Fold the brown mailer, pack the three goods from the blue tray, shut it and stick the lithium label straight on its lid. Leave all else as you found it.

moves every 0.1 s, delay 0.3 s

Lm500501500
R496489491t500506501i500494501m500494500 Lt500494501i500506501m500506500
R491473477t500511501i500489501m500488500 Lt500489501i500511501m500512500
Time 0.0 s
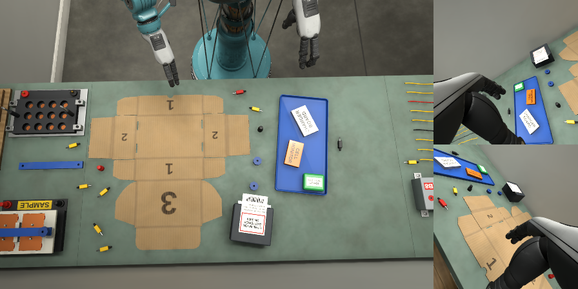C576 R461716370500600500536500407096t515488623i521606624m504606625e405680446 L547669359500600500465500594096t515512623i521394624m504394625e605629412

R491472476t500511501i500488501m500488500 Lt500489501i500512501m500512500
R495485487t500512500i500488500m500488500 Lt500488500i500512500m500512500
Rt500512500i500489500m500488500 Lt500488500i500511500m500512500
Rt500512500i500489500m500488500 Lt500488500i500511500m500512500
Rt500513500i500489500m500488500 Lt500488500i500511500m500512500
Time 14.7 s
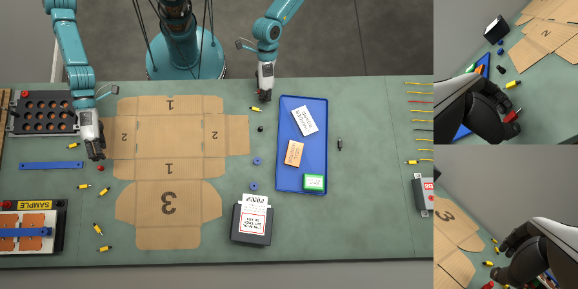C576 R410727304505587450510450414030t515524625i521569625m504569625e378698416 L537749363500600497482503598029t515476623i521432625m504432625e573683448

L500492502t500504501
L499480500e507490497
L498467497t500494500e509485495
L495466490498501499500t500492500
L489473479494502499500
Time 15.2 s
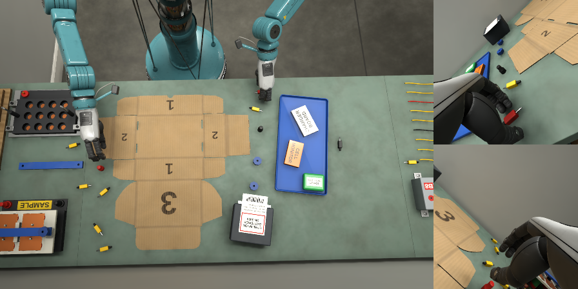C576 R410727304505587450510450414030t515524625i521569625m504569625e378698416 L537748364500600497482503598037t515484625i521431625m504431625e574682448

L482483468491504500500
L477490459489505500500
L475493455489506499500
L474494454488506499500
L474495454488506499500
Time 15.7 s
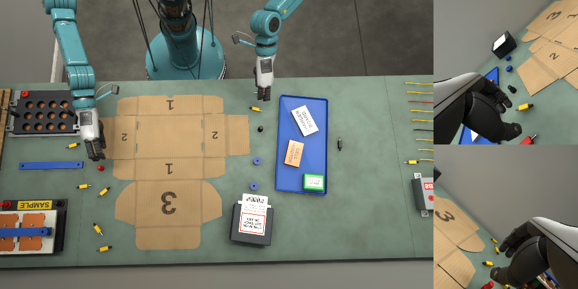C576 R410727304505587450510450414030t515524625i521569625m504569625e378698416 L533734356501599490485511598030t515476625i521431625m504431625e573680443

L475495455488506499500e474510474
L475495454488506499500e473507474
L475495454487506500500e470506474
L474495454487506500500
L475495454488506499500
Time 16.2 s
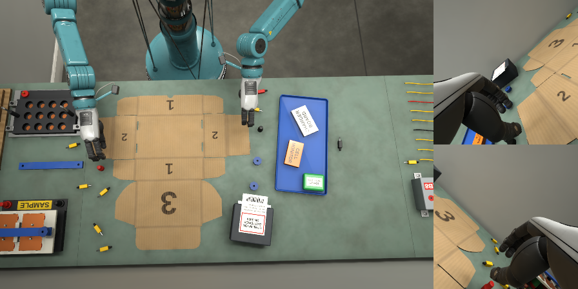C576 R410727304505587451510450414030t515524625i521569625m504569625e378698416 L519730329500595468497532595030t515476625i521431625m504431625e557689427

L480496464490504499500
L490498482495502500500
hold
hold
hold
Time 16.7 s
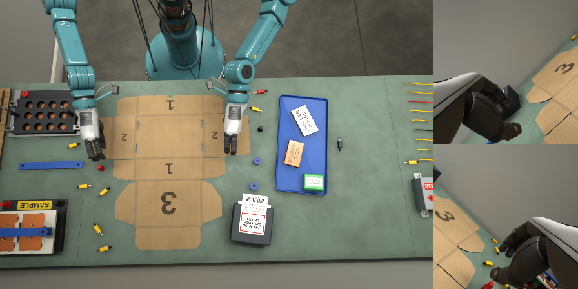C576 R410727304505587451510450414030t515524625i521569625m504569625e378698416 L506727307498587451506549587030t515476625i521431625m504431625e542690416

hold
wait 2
L501501499
hold
L500500500
hold
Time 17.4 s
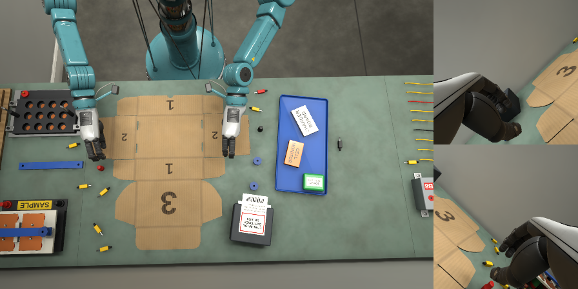C576 R410727304505587450510450414030t515524625i521569625m504569625e378698416 L507727307497587450506550587030t515476625i521431625m504431625e543690416

hold
hold
Le496505502
Le491510505
L499500500e488512506
Le487511506
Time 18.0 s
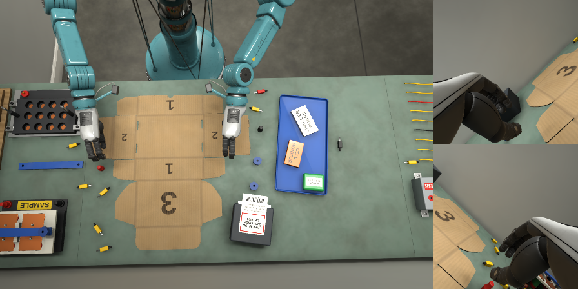C576 R410727304505587450510450414030t515524625i521569625m504569625e378698416 L507727306497587450506550587030t515476625i521431625m504431625e543690416

L500500500
hold
hold
hold
R498519486 L503519486
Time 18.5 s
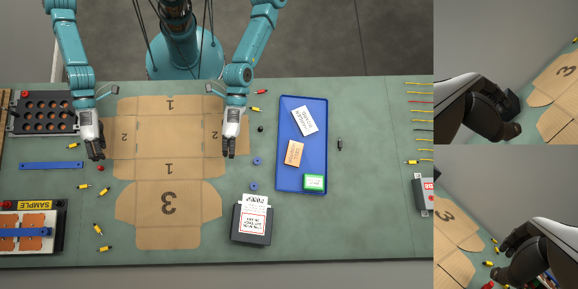C576 R410727304505587450510450414030t515524625i521569625m504569625e377698416 L507727306497587450506550587030t515476625i521431625m504431625e538695418

R496537474 L505536474
R496541474 L504540474
R497533483 L503532482499500500500
R498525492 L502525492
R500520498 L500520498
R503512504 L496512504
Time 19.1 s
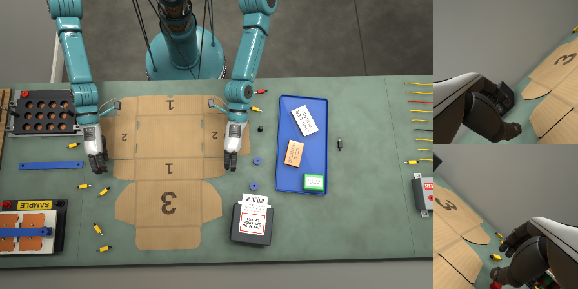C576 R409740295505587451510450414030t515524625i521569625m504569625e385693409 L509740298497587450505550587030t515476625i521431625m504431625e529692412

R506505510500500500500 L493505510
R502503520t501498500 L494503520t501503500
R499502528 L496502528
R497502534t501495501 L496502533t501506500
R497502535t501494501 L496502534t500507501
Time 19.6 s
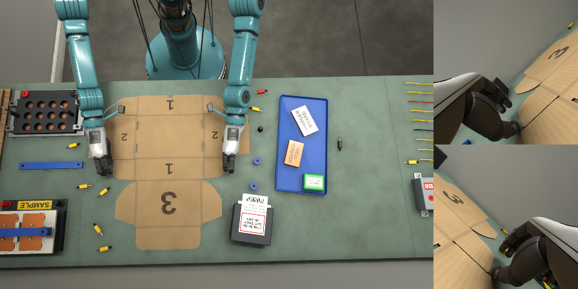C576 R410747297505586450510450414027t514528624i521569625m504569625e392691406 L507747299497586449506551586025t515472624i521431625m504431625e521691409

R497502534t501493501 L497502534t500507501
R498502534e483515533 L499502534t500508501
R498502534t500493501 L499502535
R498503534t500493501 L499502535t500508502
R499503534t499493501 L499503535t500508502e512509531
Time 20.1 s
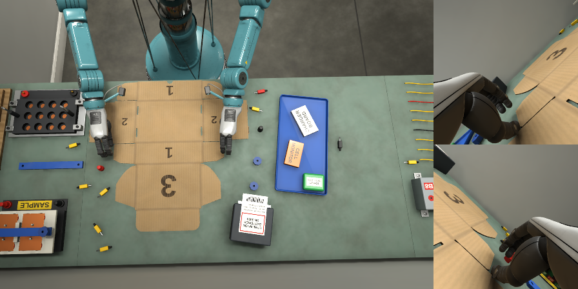C576 R409746315505586450509450414027t516527624i521569625m504569625e381705427 L505746317497586449505551586027t515473623i521431625m504431625e530705430

R500503535t499492501 L499503534t500508502e511508530
R500503534 L499503534
R499503533t499492501 L499503533t500509501
R499503529 L499504529t499510501
R499504524t499492501 L499504524
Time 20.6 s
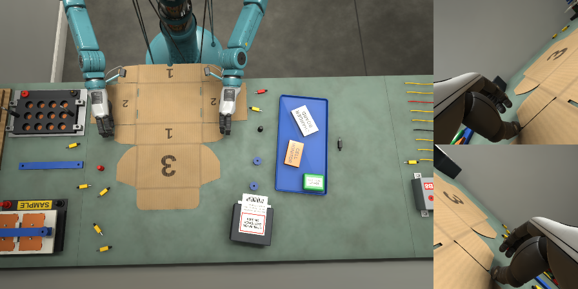C576 R408746330505586450510450414028t516526624i521569625m504569625e377710440 L505746332497586449505551586027t516474624i521431625m504431625e534708442

R500504521t499491501 L499504521t499510501
R499502519 L499502519t499511501
R498495510 L501496511
R497488503500499500500 L503489502
R504482508499496499500t499497501 L497483499503503499500
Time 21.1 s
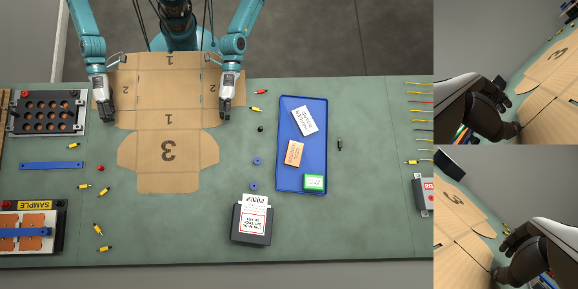C576 R408746343505586450509450414029t515525624i521569625m504569625e374712454 L505746345497586449505551586028t515474624i521431625m504431625e536711456

R513481522497493498500t500504500 L489481502505506498500t500497500
R522486536495490497500t501506499 L481486507508510496500t501493499
R527492545494487497500t501506499 L475493509511513495500t501492499
R530495548493485497500 L473496509512514494500
R531496549493485497500 L472496509512514494500
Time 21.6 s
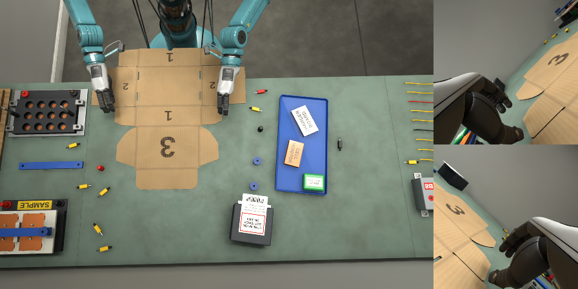C576 R411739349510585448514447416034t515520625i521569625m504569625e369711457 L502740346496589454511546588036t515482625i521431625m504431625e542709454

R530496549493485496500 L472497509512514495500
R530496549493485496500 L472497509512514495500
R530496548494485496500 L472497509512514494500
R530496547494485497500 L472496509512514494500e494489470
R530496548493485497500 L472496508512514495500
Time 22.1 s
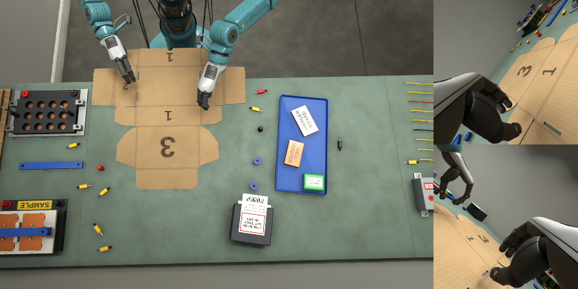C576 R428736376531576443533435431030t515524624i521569625m504569625e365707479 L487738352497597476539523589030t516476624i521431625m504431625e547702438

R530496548493486496500 L472497508512514495500
R530496548494486496500 L472497509512514495500
R528496544494486497500 L471497509512514495500
R517497528496490498500 L471497509512514495500
R506499511 L473497508511513495500
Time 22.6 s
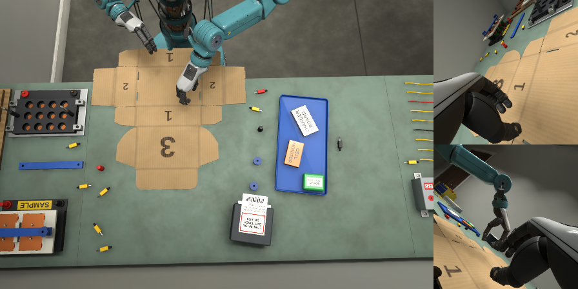C576 R443733399548568444543427447030t515524624i521569625m504569625e364703489 L474736357503600495560502580030t516476624i521431625m504431625e543698426

L483498505507508496500
hold
hold
hold
hold
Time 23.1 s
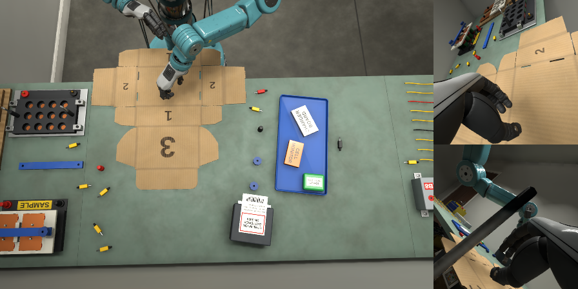C576 R449732409556564447547423456030t515524624i521569625m504569625e362701493 L463735361513599510574484565030t516476624i521431625m504431625e531694415

hold
R501516503t500497500i500503500m500503500 L500517499
R501530506500501500500t500495500i500505500m500505500 L500531499500501500500
R501534505 L500532499
R501530502 L500522499
R500528499e515506498 L499517500
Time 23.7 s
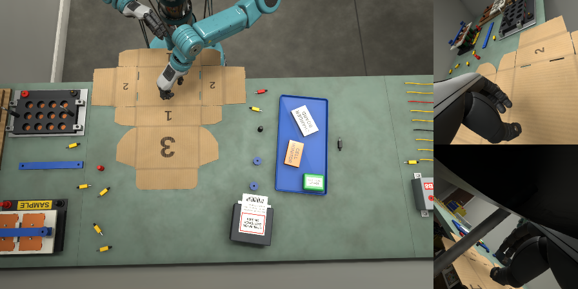C576 R450734409556564447547423456031t515524624i521570625m504570625e363701493 L463737361512599510574484566030t516476624i521431625m504431625e531694415

R500525497 L500514501
R500515492 L501510501
R500506485 Li501496501
R500501480 Li501494501m501498501
R500499482 L503509503i501493502
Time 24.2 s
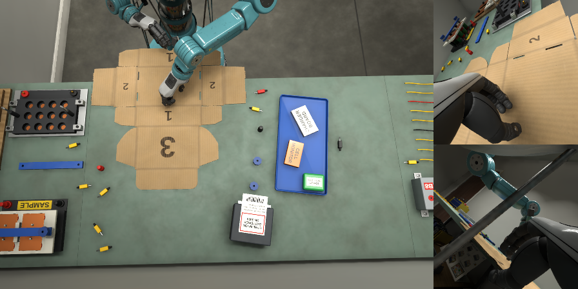C576 R450750410555564447546423456040t515519624i521574625m504574625e372704493 L462748360511599509574485565028t516476624i520434624m504432624e529696417

R500492489 Li501492502m500497502
R500486496 Li501491503m500497502
R500483499501500501500 Li501491503m500497502
R501481497 Li501490503m500496502
R501478493502500502500 Li501489502m500496502
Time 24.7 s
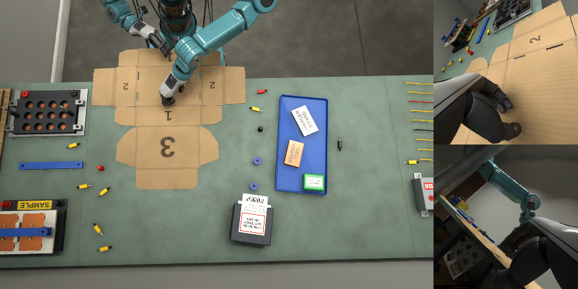C576 R450750403555564447546423455040t515519624i521574625m504574625e371707487 L462748360511599509575486565027t516476624i521435624m504432624e530697418

R501475488503500503500t499503500 Li501488502
R501474483504500504500 Li501487502
R501476478503500504500t497506500
R501481473503500503500t497507499 Li501486503m500496502
R501486471503500503500t496508499
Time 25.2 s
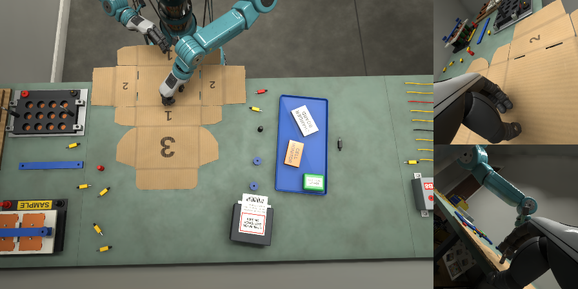C576 R450740401553568449548426453044t517515625i521574625m504574625e365705485 L462747360510599508574487565027t516476624i521435624m504431625e530696418

R501491469503500504500t496509499 Li500485502
R501495468503499504500t496509499 Li500484502
R501501467t496510499 Lm499496501
R500505469501500502500 Li501485502
R500508475t496510498 Li501485502m500497501
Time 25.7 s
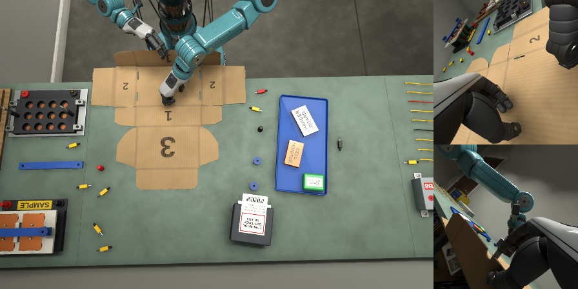C576 R451732389548574453553433448043t517516625i521574625m504574625e357705467 L462747360511599508575486565028t516476624i521434625m504431626e530696418

R500509481 Lm500498501
R500511485
R500510487t497502500 Lm500499501
R500507491t497500500 Li502485501
Rt497500500
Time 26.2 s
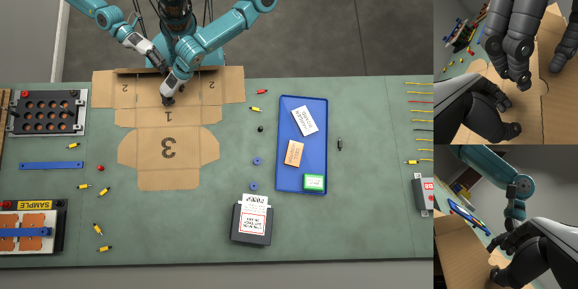C576 R451734377546576455555436447035t515524624i521574625m504574625e357705453 L462747360511599508575487565030t516476624i521431626m504429626e530696418

Rt497499501 Lm500500501
R499504496t497498501 Lm500501500
R499497506t496497501
R499490518t496496501 Li502487501
R500489529t497495501 Li502487502
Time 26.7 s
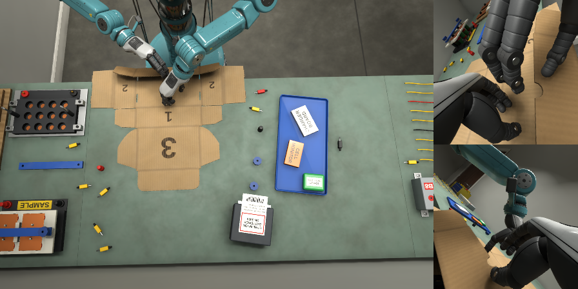C576 R451735375546577455555436447035t515524623i521574625m504574625e358705451 L462747360511599508574487565031t516476624i521430625m504429626e530696418

R499493534500500501500t499495500
R500493532503500503500t500496500e491496517 Li501487502
R501490527507500506500e489494502 Lm500501500
R502489515511502507500t502500500e494496486
R502490504515504507500e502500476
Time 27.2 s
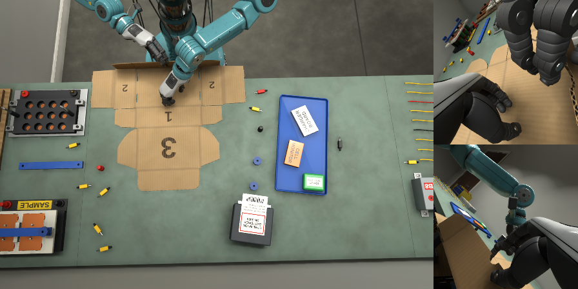C576 R451731386546577455555436447039t512520625i521574625m504574625e356705461 L462747360510599508575487565030t516476624i521430625m504430625e530697418

R502493494517506507500t502501500e509504471
R502495490518507506500e515505471
R502496489518507506500e519505472
R502497490518507506500
R502498491517508505500
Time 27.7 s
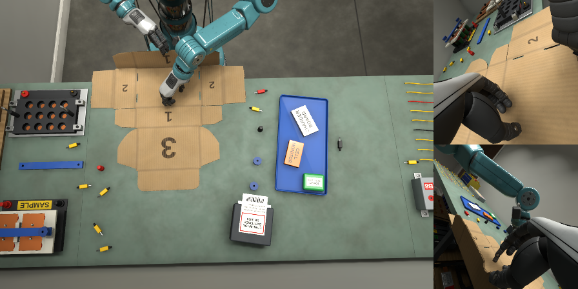C576 R451727393533590473558458430040t514519625i521574625m504574625e357704451 L462747360510599509574487565030t516476624i521430625m504431625e530697418

R502498493515509503500 Li501488502
R502498497512512498500
R501499499510515494500
R501500501508517492500
R501500502507517492500
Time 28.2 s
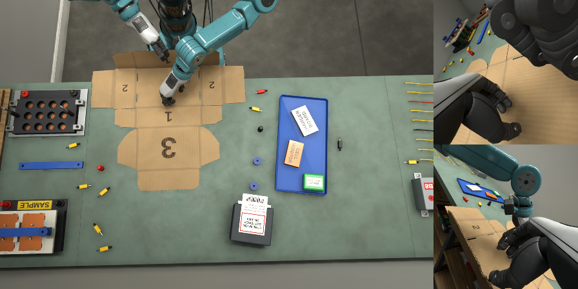C576 R452725390524597495550483415040t515519625i521574625m504574625e365707442 L462747360510599509575487565030t516476624i521430625m504431625e530697418

R502501504507516492500
R502500504507516492500
R502501504507517492500
R502501504506516492500
R501501503504510495500
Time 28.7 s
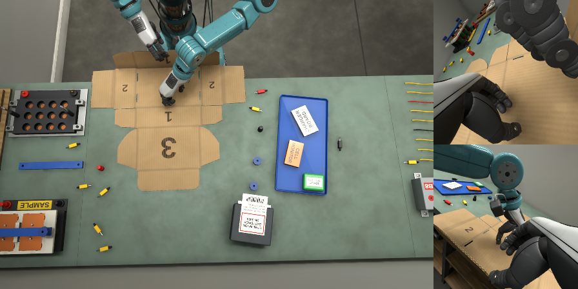C576 R453725391536593501523493403040t515519625i521574625m504574625e373711449 L462747360510599509575487565030t516476624i521431625m504431625e530697418

hold
R500500499
hold
hold
hold
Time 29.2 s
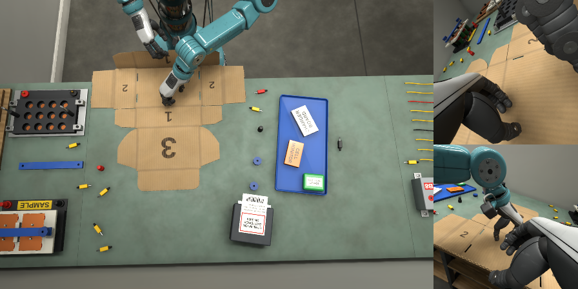C576 R454725393545589501501500400040t515519625i521574625m504574625e379713457 L462747360510599509575487565030t516476624i521431625m504431625e530697418

hold
R500501498
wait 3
R497511500500499500500t500506500i500495500m500495500 Li501488502
R495520500500497500500e485497504
R496523500i500495500m500495500e486497504
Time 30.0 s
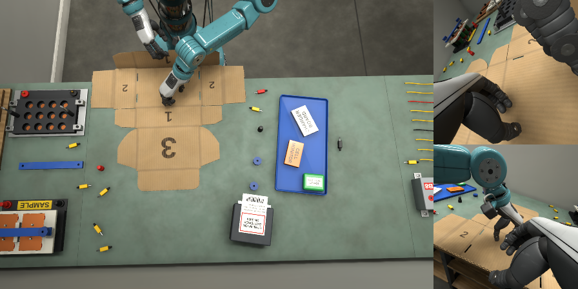C576 R455725393545589501502500400040t515519625i521574625m504574625e379713457 L462747360510599509575487565030t516476624i521431625m504431625e530697418

R498520499t501504499m500499499
R500519498t501514497i500490498m500495499
R500517498t500504499i500497499m500499500
R499511498t501511497i500492498m500496499
R499505499t500494502i500504501m500501501
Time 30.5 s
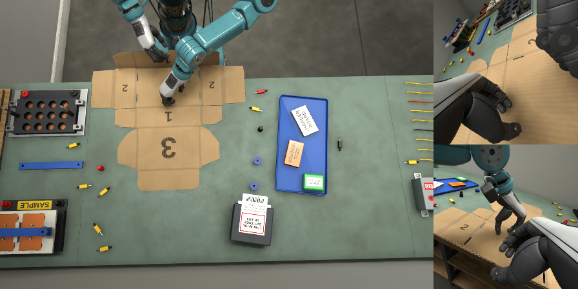C576 R453733393545589502504500400029t515525624i521569625m504569625e374712459 L462747360510599509575487565029t516476624i521431626m504431625e530697418

hold
Li502488501
hold
R500500498t500506500i500496500m500495500
R500500496
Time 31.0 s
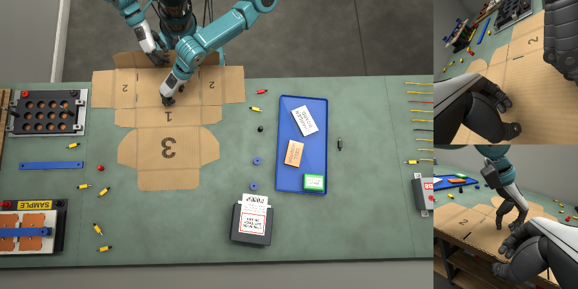C576 R453737393545589502504500400021t516530624i521565625m504567625e373712460 L462747360510599508575487565030t516476624i521431626m504431625e530697418

R500499495t500507500i500495500m500495500 Li501488502
R500499494t500505500i500495500m500495500
R500499494t500500499i500495500m500495500
R500500494i500495500m500494500
R500500494i500495500m500494500
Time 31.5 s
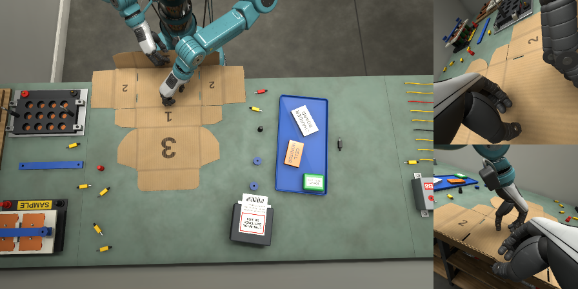C576 R453737392545589502504500400014t515533625i521562625m504562625e374712459 L462747360510599508574487565030t516476624i521430625m504431625e530697418

R500499494i500495500m500494500
R500499495t499500500i500495500m500494500
Rt500501500i500498500m500499500 Li501489502
Rt500506499i500498499m500499499 L501508503502500498500
Rt501513497i499495497m500498498 L500503502502498498500
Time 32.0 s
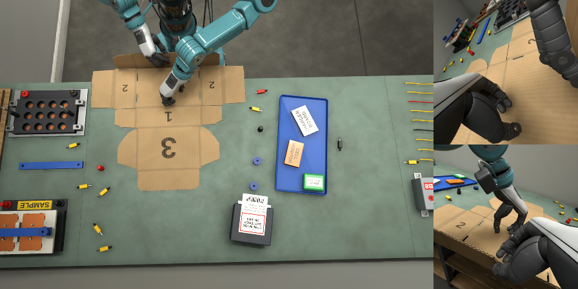C576 R453737389545589502504500400008t515531624i521555626m504554626e374712457 L462747360510599508574487565030t516476624i521430625m504431625e530697418

Rt502518494i499491495m500496497 L500500501
hold
R500500499t502515495i500492497m500494498
Rt501514495 Li500495500
Li500497500
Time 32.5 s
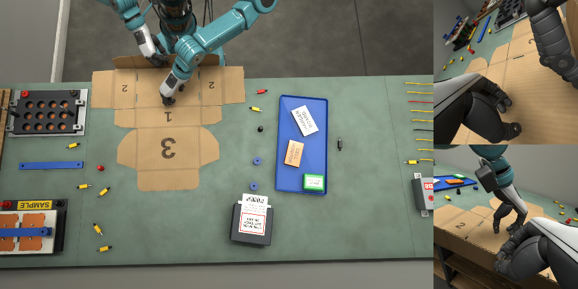C576 R453737389545589502504500400000t515537623i520550623m504552624e375712457 L462747360511599510573485567032t516476624i522426627m504431625e530697418

Rt502514495i499492497m501494497 L500499500t500503500i500495499m500497500
L502481499t500508500i500489499m500492500
L505463496501498500500t500514500i500486498m500486500
L510465493504494503500t500512500i499494499m500488500
L513478491508489506500i499500500
L517489489510486508500
L519492487510486508500i500502500
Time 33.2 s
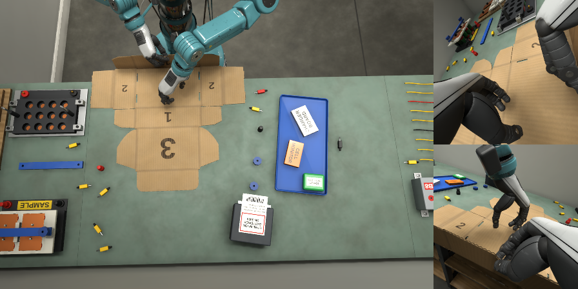C576 R453737388545589502504500400000t516537623i521549624m504551625e375712457 L463739359511599511573484567048t516482624i522415626m504423626e531695416

L521493487510486508500
L521493487510486508500
L522493487510485508500
L521493486510485508500
L521494486510486508500
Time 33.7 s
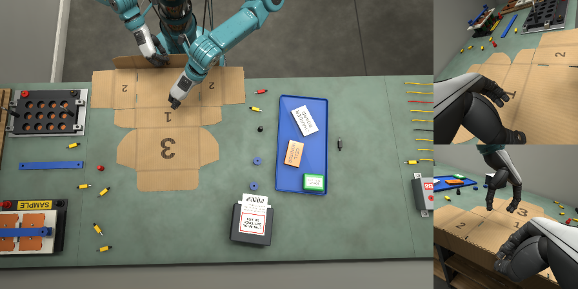C576 R453737389545589502504500400000t516537623i521549624m504551625e375712457 L472731354492596529557481580059t515490624i521416625m504416625e535692414

L521494487510486508500
L521494488510486508500
L521494488510486508500
L521494487510485508500
L522494487510485508500
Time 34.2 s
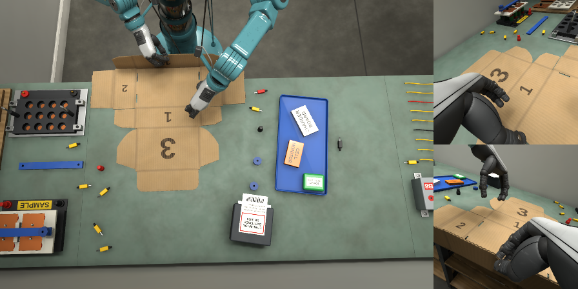C576 R453737389545589502504500400000t516537623i521549624m504551625e375712457 L481728348472587540540473588059t515490624i521416625m504416625e537690413

L521494488510486508500
L521494489510486509500
L521494488510486508500
L521495488510486508500
L520495489510486508500
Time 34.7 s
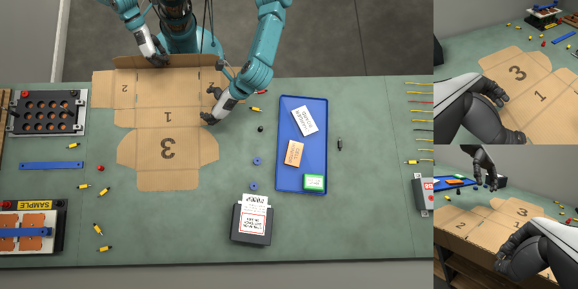C576 R453737389545589502504500400000t516537623i521549624m504551625e375712457 L492724342449574544521461590059t515490624i521416625m504416625e540687412

L519497490510485508500
L518499490510485508500
L517503491510486508500
L514505494510486508500
L510506496510486508500
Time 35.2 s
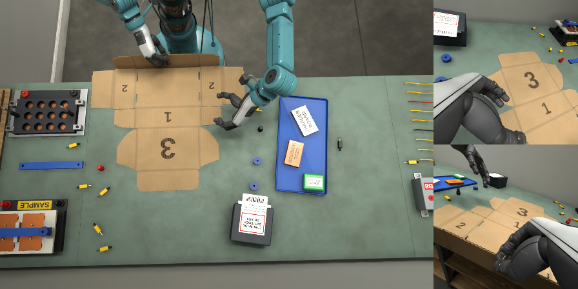C576 R453737389545589502504500400000t516537623i521549624m504551625e375712457 L502720335426554539504446584059t515490624i521416625m504416625e541683409

L508507497510485508500
R500498499 L507509497510485508500
R500487497502500500500 L507510498510486508500
R500475494503500500500 L505511499510486508500
R501468492503500500500 L504512499510486508500
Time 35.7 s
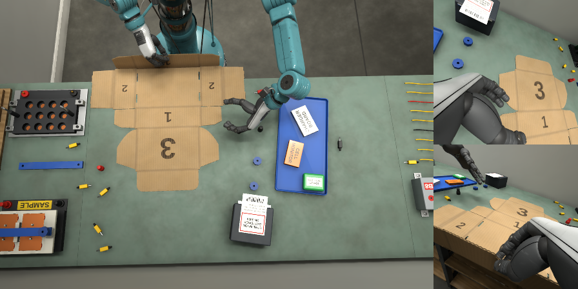C576 R453737389545589502504500400000t516537623i521549624m504551625e375712457 L507722332412538528494432574059t515490624i521416625m504416625e542683409

R501467492504500500500 L504513499510486508500
R500467491504500500500 L504513499510486508500
R500467491503500500500e511496471 L504514500510485508500
R501468492503500500500e508493467 L503514500510485508500
R501468492504500500500e503489462 L503513500510486508500
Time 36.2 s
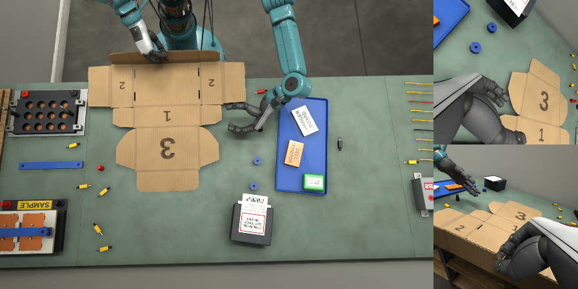C576 R454725386545589506504504400000t516537623i521550624m504550625e378712449 L510727331403521509488419558059t515490624i521416625m504416625e541686412

R500468492504500500500e502485461 L503513500510486508500
R500470492503500501500e500483462 L503513500510487508500
R500480495e499488475 L502507500506491505500
R500492498501500500500
hold
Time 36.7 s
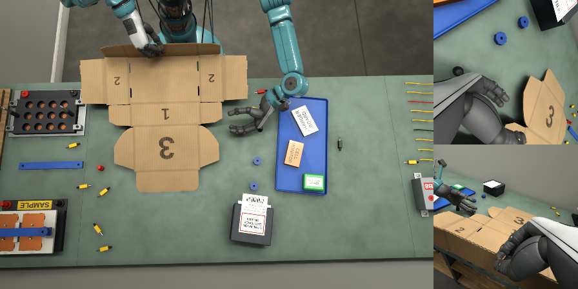C576 R454706381545588511504511401000t516537623i521550624m504550625e382706428 L512734330402505483489408537059t515490624i521416625m504416625e540692417

hold
hold
L485503497500504499500
L470505495500507498500
L462504495500507497500
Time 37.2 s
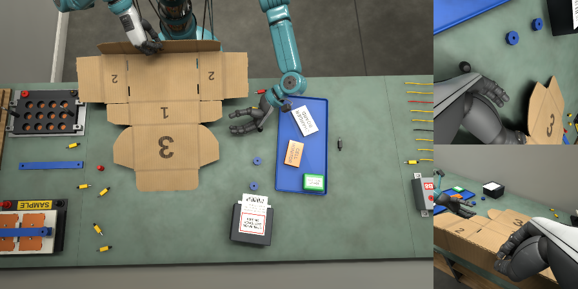C576 R454703380545588512504512401000t516537623i521550624m504550625e381705425 L512735329402503478490406533059t515490624i521416625m504416625e540693418

L465502497500506497500
L466501498501506498500
L465500498501506498500
L464500498500507498500
R500503501 L467500498500506498500m500499499
